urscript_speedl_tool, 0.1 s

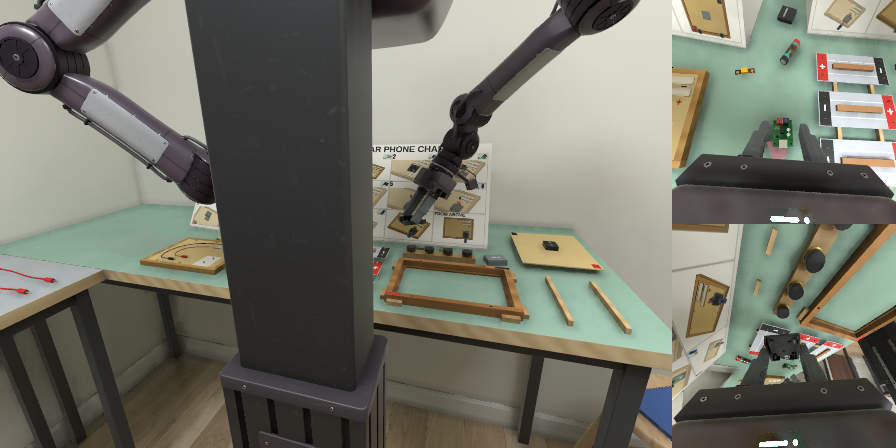R 182 245 807, -56 82 -11, 19 0 -98, 43. L -139 295 739, 21 81 55, 94 0 -35, 42. Base. Camera 356, -1 31 95, 100 4 0

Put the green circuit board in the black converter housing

speedl(in_tool([0.000, 0.000, 0.000, 0.00, 0.00, 0.00]), a=5) # right
rq_move(178) # right
speedl(in_tool([0.014, 0.002, 0.090, 0.08, -0.06, -0.16]), a=5) # left
rq_move(157) # left
set_base([0.000, 0.000, 0.00])
